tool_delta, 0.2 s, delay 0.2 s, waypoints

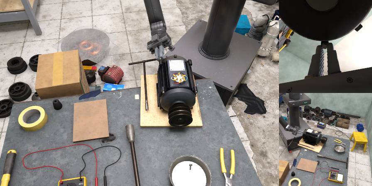R 82 710 774, -2 0 -100, 82 -58 -2, 9. Camera 871, -1 78 62, 100 1 0

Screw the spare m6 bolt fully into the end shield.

R501497500500500580506
